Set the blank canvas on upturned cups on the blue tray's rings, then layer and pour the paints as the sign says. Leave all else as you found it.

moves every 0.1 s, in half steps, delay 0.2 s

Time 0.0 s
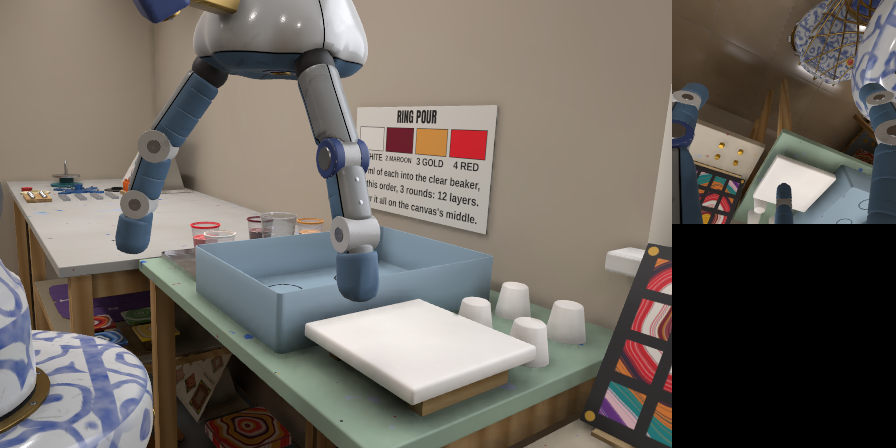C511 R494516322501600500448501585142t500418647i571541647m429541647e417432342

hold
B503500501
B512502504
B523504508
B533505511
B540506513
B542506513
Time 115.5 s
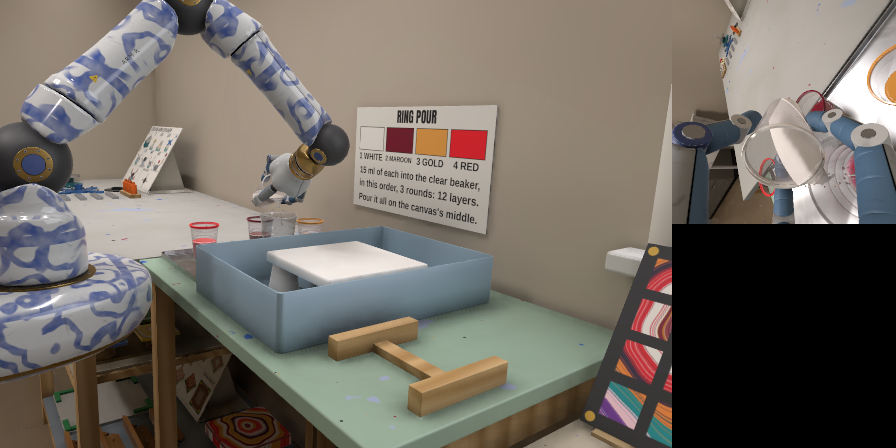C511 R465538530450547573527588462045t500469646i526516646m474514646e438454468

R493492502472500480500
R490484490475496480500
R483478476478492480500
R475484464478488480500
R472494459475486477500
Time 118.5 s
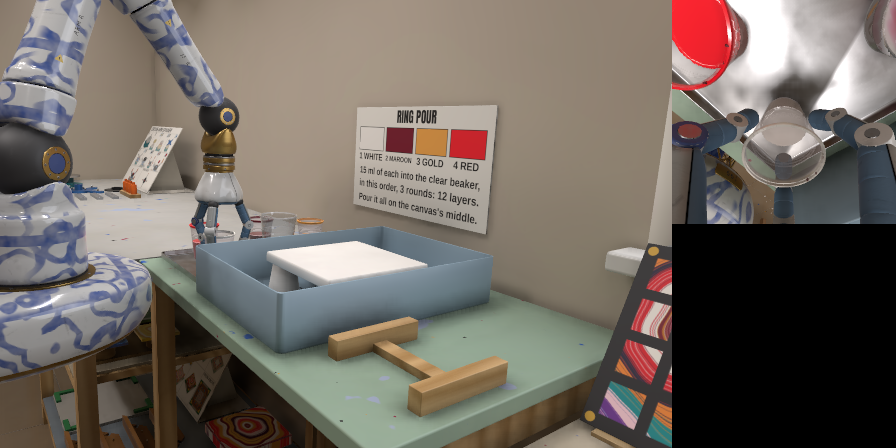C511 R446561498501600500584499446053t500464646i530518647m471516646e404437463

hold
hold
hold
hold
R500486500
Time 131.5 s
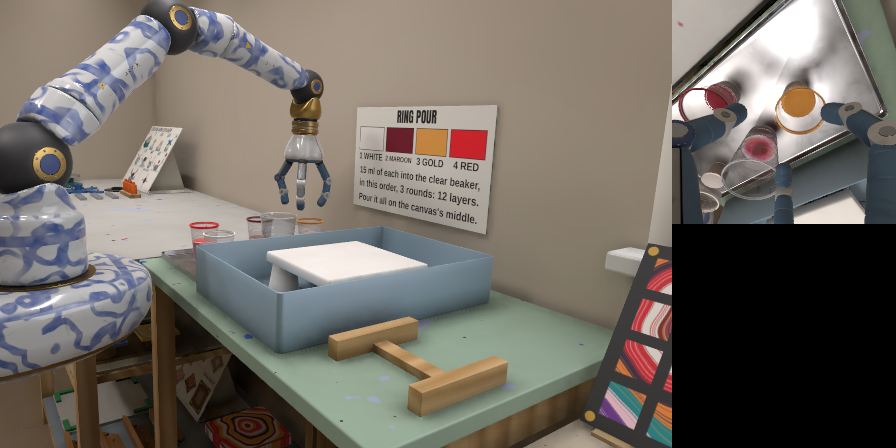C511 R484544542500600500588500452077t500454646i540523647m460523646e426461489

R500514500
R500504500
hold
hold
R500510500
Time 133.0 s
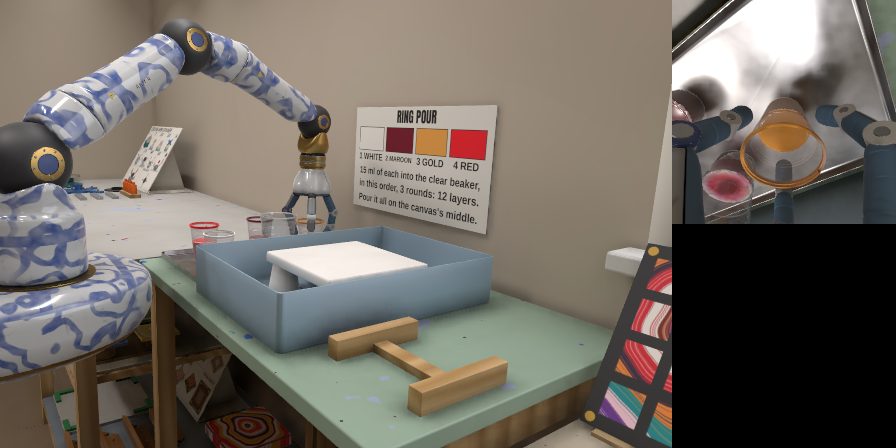C511 R488561543500600500590500457066t500459646i536520647m464520646e431468493

Rt500504500i496498500m504498500
Rt500504500i496498500m503498500
Rt500503501i497498501m503498501
Rt500504501
Rt500504500i501500500m504498500
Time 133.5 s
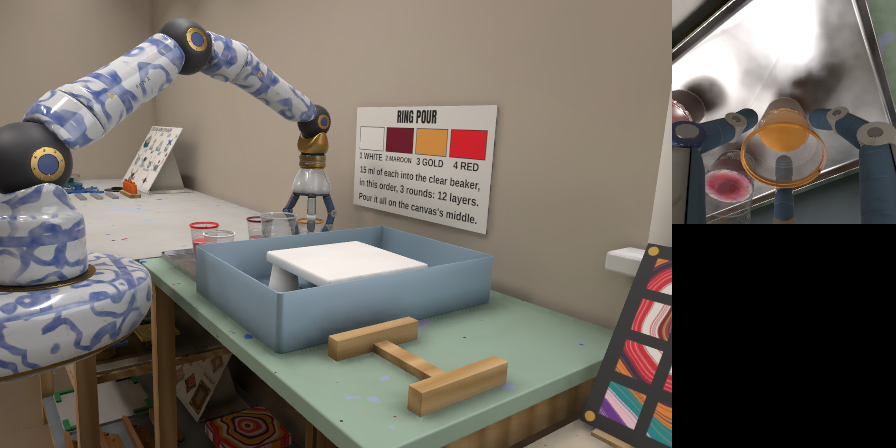C511 R488561543500600500590500457054t500465646i530517646m469518646e431468493

Rt500499500i501500500m504498500
Rm504497500
Rt500501500i499500500m500499500
Rt500506499i495497499m504498499
Rt500509498i490495497m508496497
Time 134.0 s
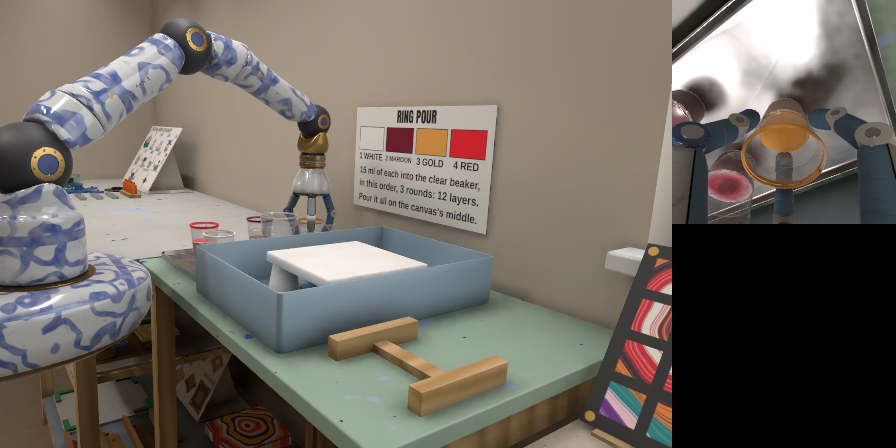C511 R488561543500600500590500457050t500466647i530517647m474515647e431468493

Rt500510497i488493496m511494495
hold
hold
R500486500
R500470500m509494497
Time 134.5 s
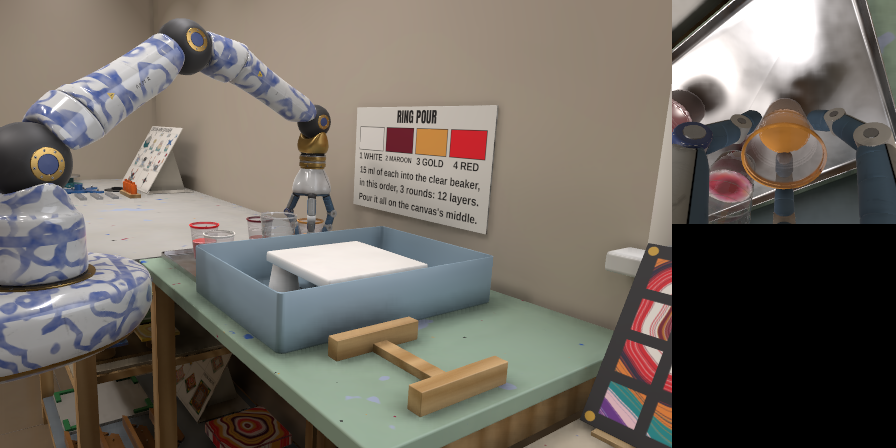C511 R488561543500600500590500457045t500469646i528516646m476514646e431468493

R498446499500500503500
R497428497503502505500
R492418494508506509500
R483422489511512514500
R476442485516516521500
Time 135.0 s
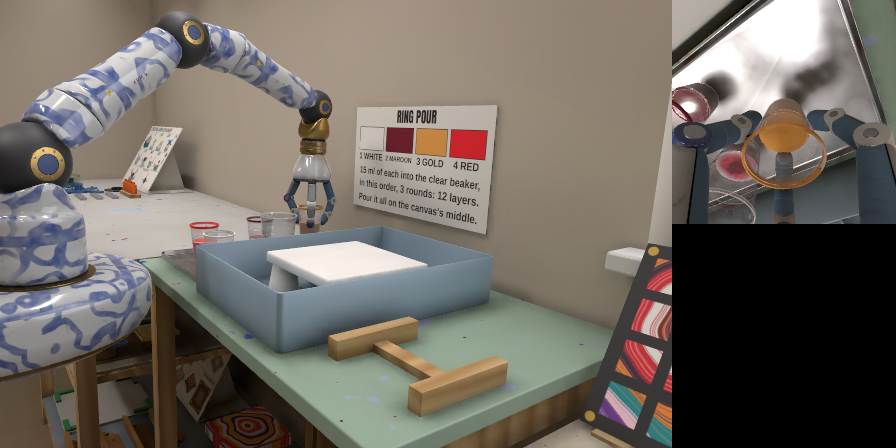C511 R488551543499600501590502456045t500469646i528516646m476514646e430465490

R473466483520518524500
R473484483521518525500
R471494482523520526500
R472500480521520528500
R471500482521520528500
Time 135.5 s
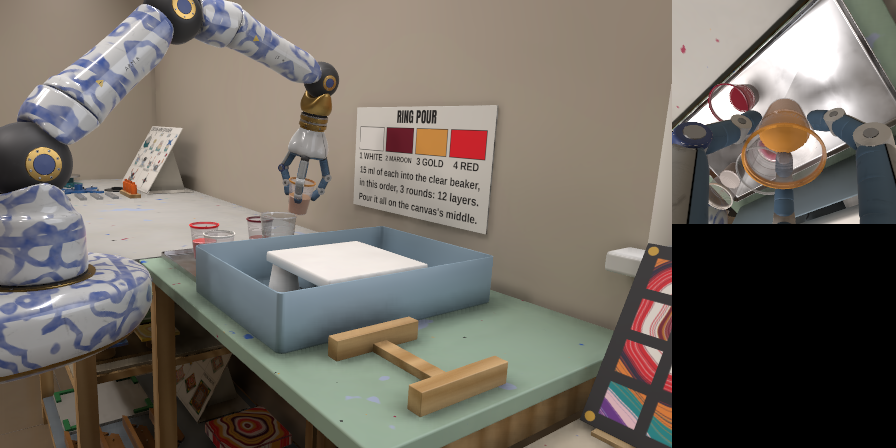C511 R481538539483597517581524446045t500469646i528516646m475514646e430456480

R471500482523520526500
R470500480523518526500
R471498479523518526500
R471500482521520528500
R471500482521520528500
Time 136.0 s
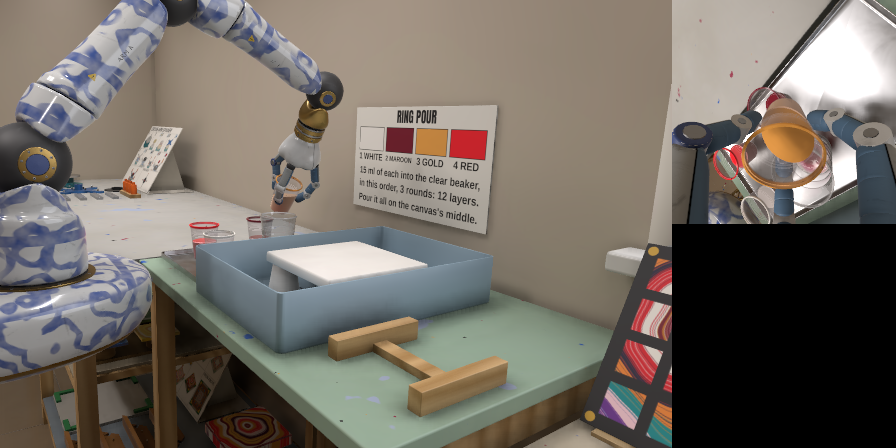C511 R473538535466585541561552441045t500469646i528516646m475514646e432451470

R473500483523518526500
R484500485527512524500
R493502489530504524500
R502502494529500521500
R504502495526500519500
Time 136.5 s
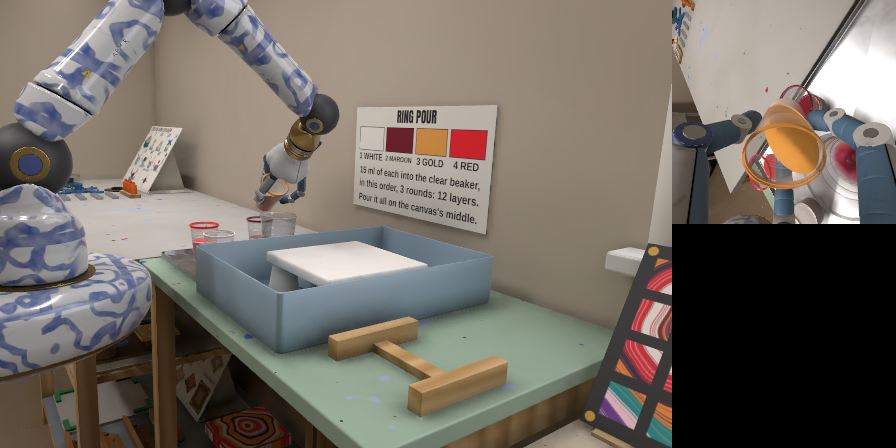C511 R465538531457565563537576447045t500469646i528516646m475514646e434449462

R504500495520500514500
R503500497512500510500
R500500500506500505500
hold
hold
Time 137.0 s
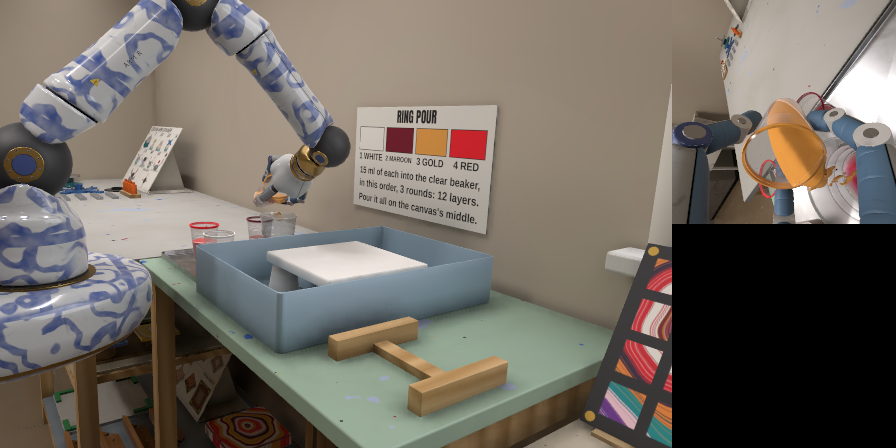C511 R466538530449544574525590463045t500469646i528516646m475514646e443455460

hold
hold
hold
hold
hold
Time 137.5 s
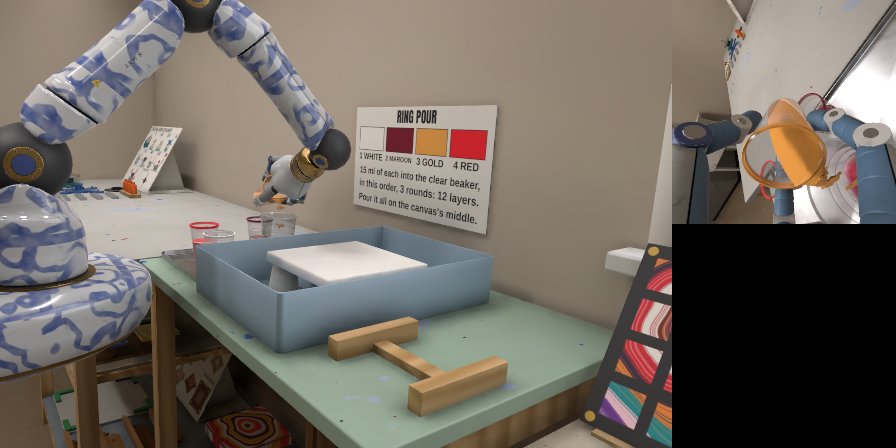C511 R466538530449543574524590464045t500469646i528516646m475514646e444455460

R501498498505500504500
R501498498509500505500
R500500500498500499500
R496498502486500491500
R495498503479500485500
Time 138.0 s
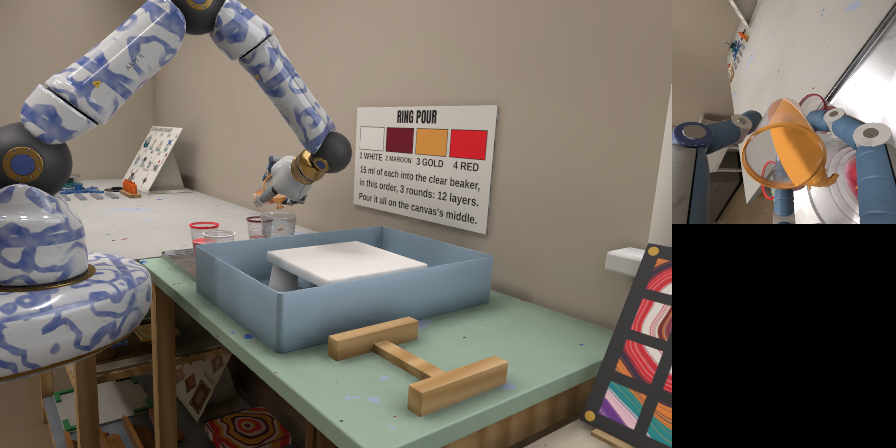C511 R466538530448540575522592467045t500469646i528516646m475514646e445456459

R497498503475500483500
R498498506472498480500
R499496507471496479500
R510498510473492476500
R521498515475486474500
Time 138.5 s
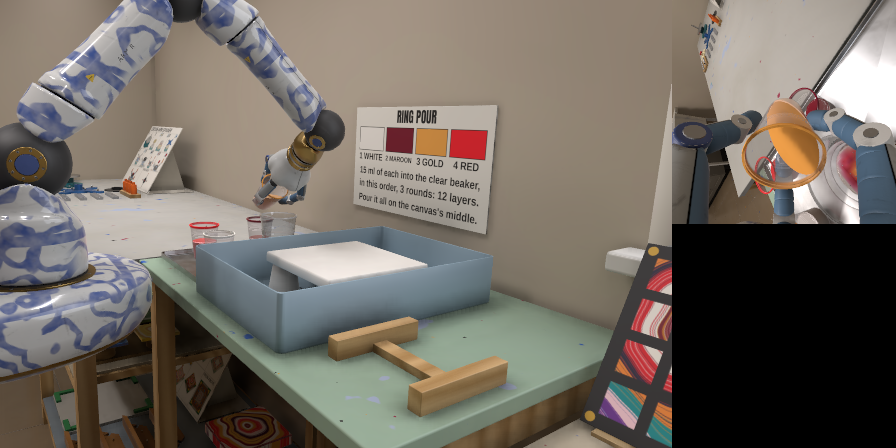C511 R466538531454559566533581451045t500469646i528516646m475514646e437450461

R529498518477482474500
R529496518477482474500
R529498518477482474500
R529498518479482475500
R529498518479480475500
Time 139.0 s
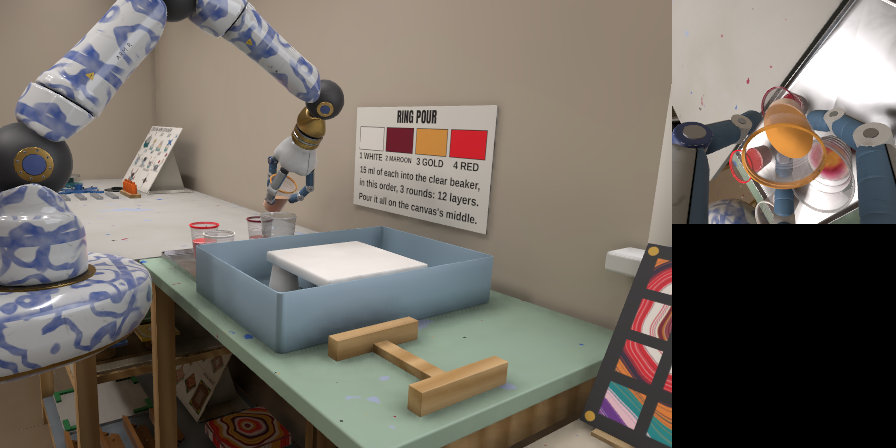C511 R471538534463581545556558441045t500469646i528516646m475514646e433450468

R527498517479480475500
R526498519480480474500
R529500518480482474500
R529500518479482475500
R527502517477482474500
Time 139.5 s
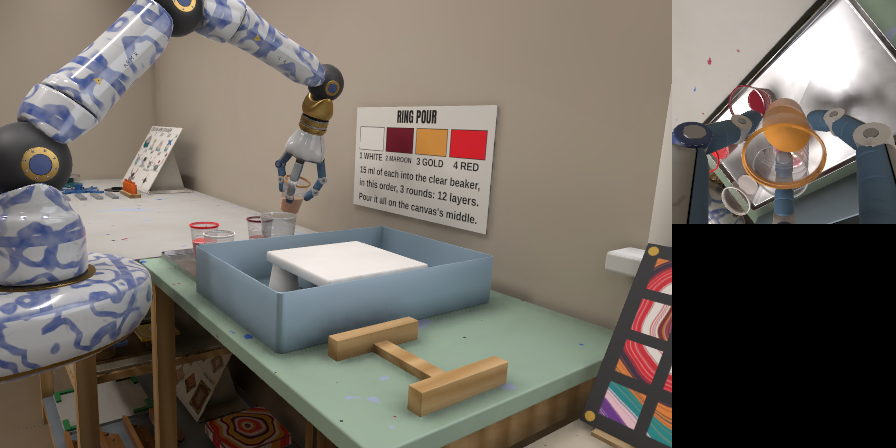C511 R479538538477595523577532444045t500469646i528516646m475514646e432455477

R526516516479482475500
R523532516482484478500
R517562511489490486500
R506582505495494493500
R501580498
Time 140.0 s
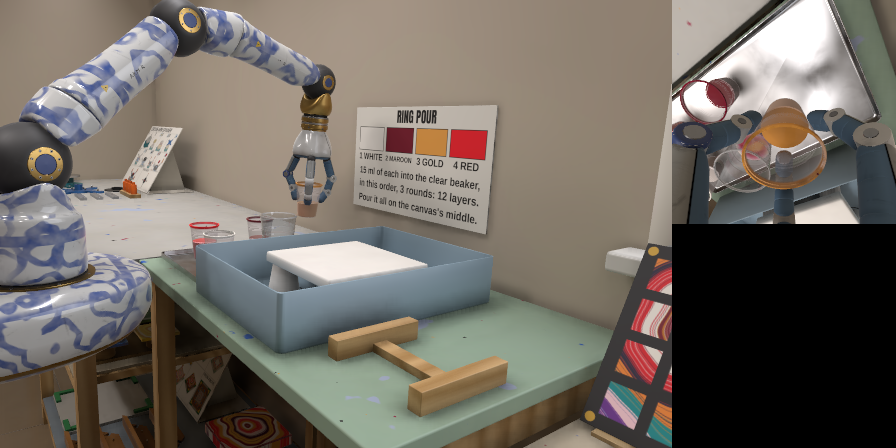C511 R487541542496600502589505455045t500469646i528516646m475514646e431462487

R498562499
R499540502501500498500e497512513
R500528500t500507498i492495497m508495497
R500514500t500502499i497498499m503498499
Rt500499500i501500500m499500500
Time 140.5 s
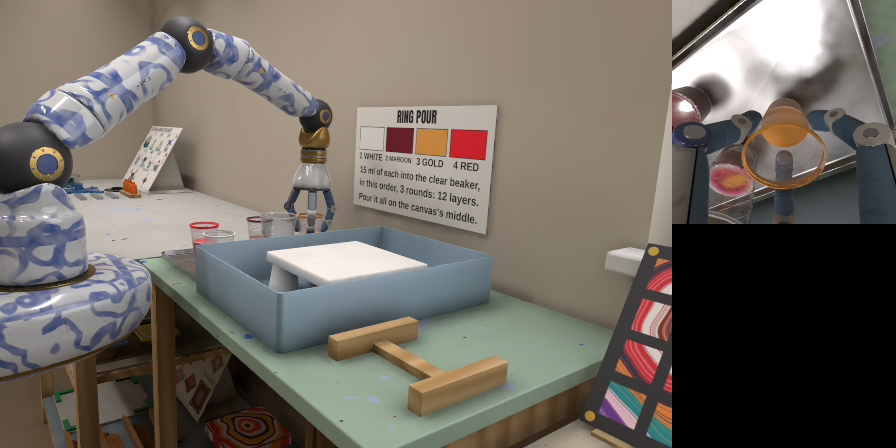C511 R488559543499600500590501457045t500469646i528516646m475514646e432468492

Rt500499500i501501500m499501500
Rt500498500i501501500m498501500
Rt500498500i502501500m498501500
Rt500495500i505503500m494503500
Rt500490500i509505500m489506500
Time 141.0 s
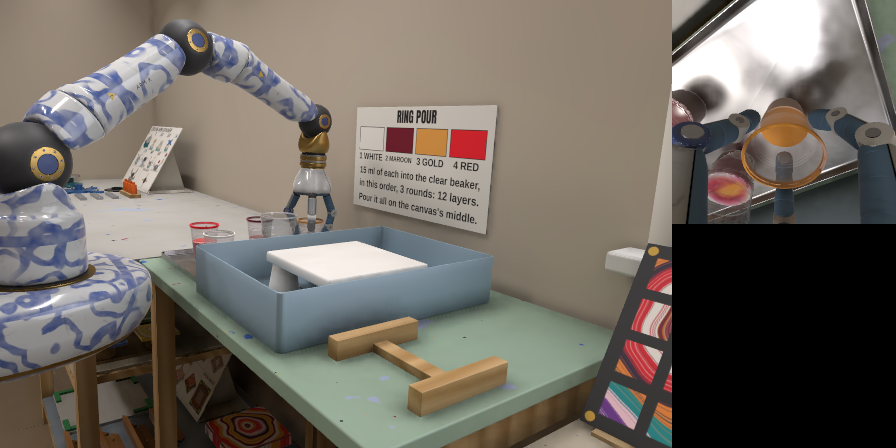C511 R488561543499600500590501457050t500466647i530517646m474516646e432468493

Rt500489500i510505500m488507500
Ri507504500
Rt500496500
hold
hold
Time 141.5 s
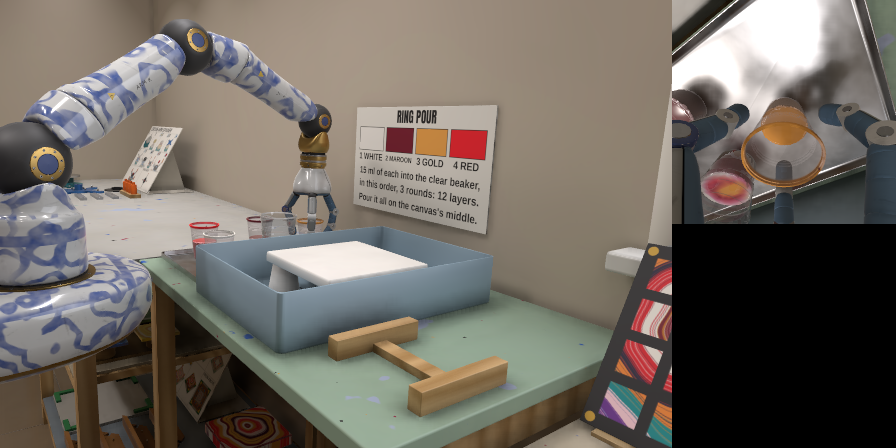C511 R488561543499600500590501457074t500455647i539523646m462522646e432468493

hold
R500488500
R500472500
R498448499
R494430498500502500500
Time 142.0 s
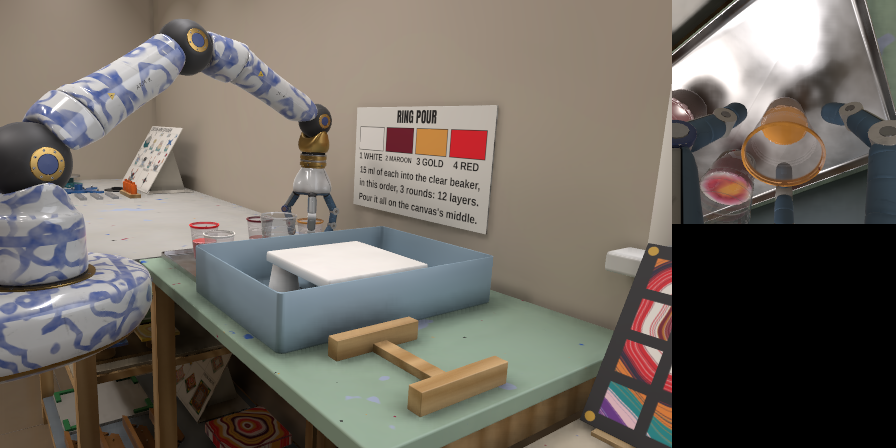C511 R488560543499600500590501457077t500453647i541524646m460523646e432468492

R475424490500508500500
R452430479498514499500
R427456469498520499500
R411484464499524502500
R403502460499526502500
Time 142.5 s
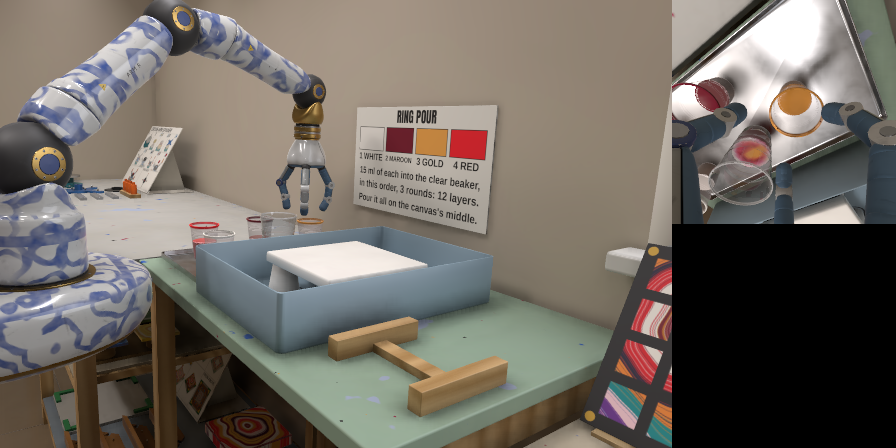C511 R483544541500600500588500452077t500453647i541524646m460523646e425459488

R400506458497528500500
R399506457497528500500
R400504458499528502500
R402504459499528502500
R405506462497526500500
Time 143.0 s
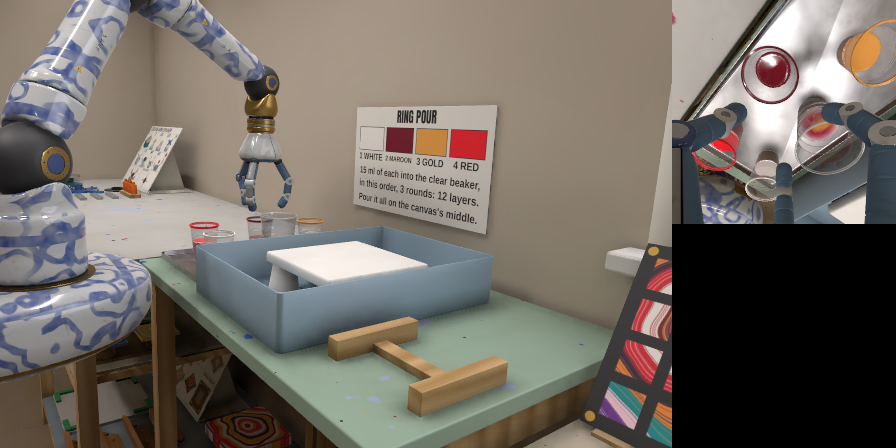C511 R458543530500600500574500433077t500453647i541524646m460523646e408444476

R418514467497522500500
R437522472499518502500
R464526484499510502500
R487522494
R497514500
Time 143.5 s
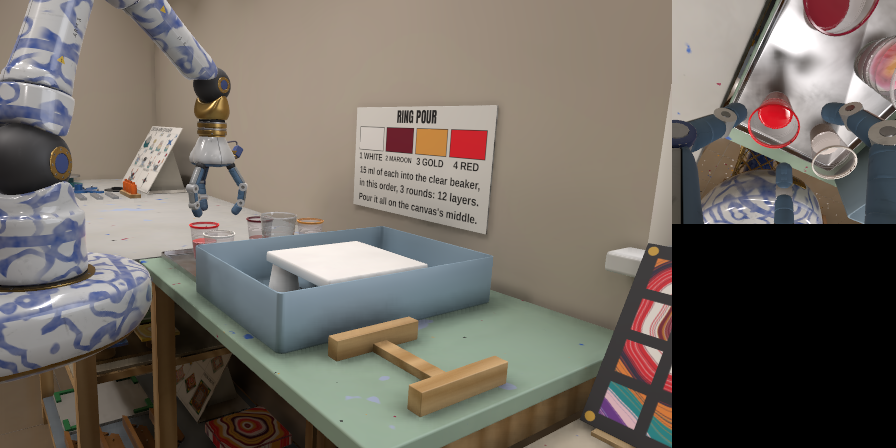C511 R436546521500600500558500418077t500453647i541524646m460523646e399437465

R500506500500500500500
hold
hold
R497508497
R494520495
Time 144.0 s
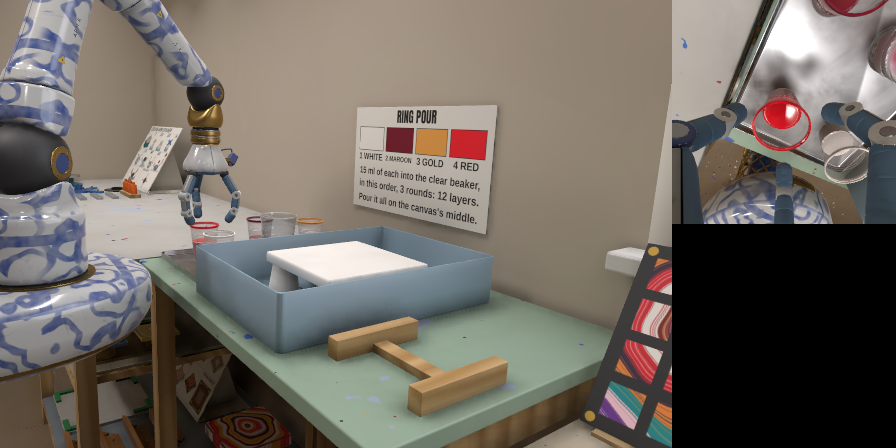C511 R434549520500600500557500418077t500453647i541524646m460523646e398438466

R495538496
R498550499t500503500i498498500m502499500
R500546500t500505500i496497500m504497500
R500532500t500505500
R498516499t500504500i496498500m504498500
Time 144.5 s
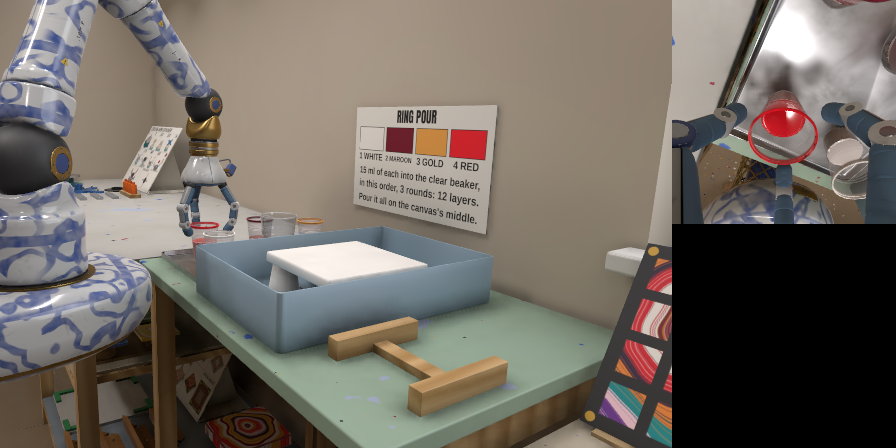C511 R433556520500600500557500418077t500454647i540523646m460523646e399439470

R500504500t500503500i496498500m504498500
Ri498499500m501499500
Rt500503500i497498500m503498500
Rt500507499i492496499m508496499
Rt500505500i496498500m504498500
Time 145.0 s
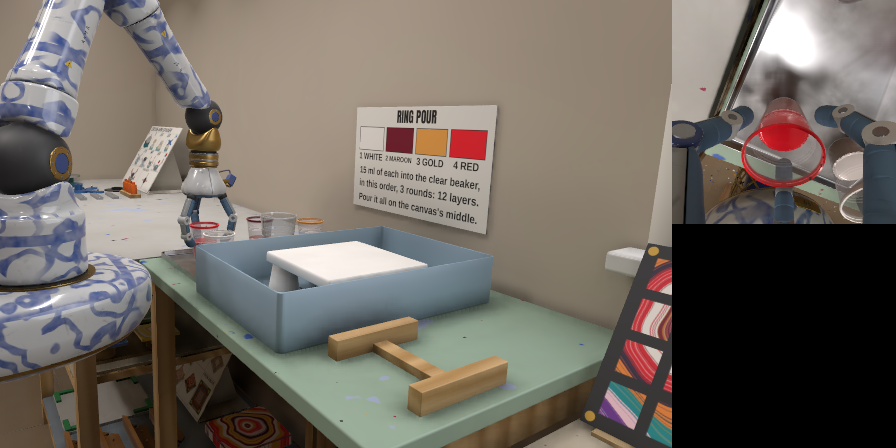C511 R433561520500600500557500418064t500460647i535520647m465520646e400441472

Rt500505500i496498500m504498500
Rt500504501i497498501m503498501
Rt500505500i496498500
Rt500501500i496497500m504498500
Ri500500499m502499500
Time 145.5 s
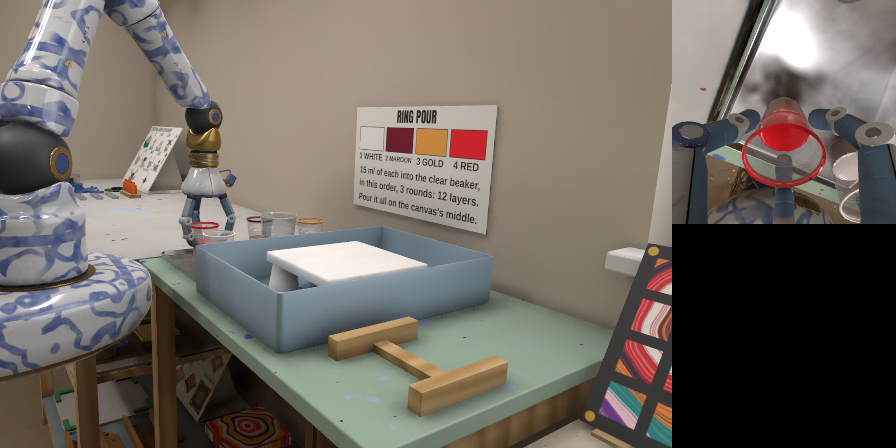C511 R433561520500600500557500418051t500467647i529517647m471517646e400441472

Rt500505499i495497499m504497499
Rt500509497i491495497m508495497
Rt500511497i487492496m511493496
hold
Rm511494496
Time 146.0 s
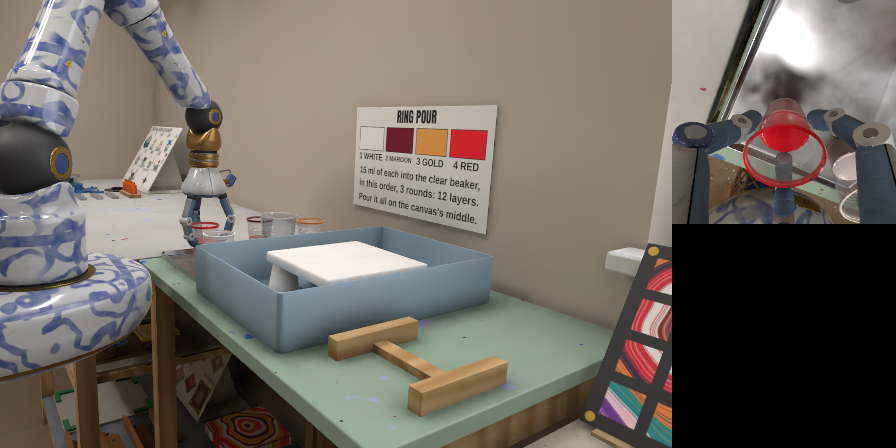C511 R433561520500600500557500418047t500469647i528516647m473515647e400441472

hold
hold
R500486500
R500472500
R503450500503500503500
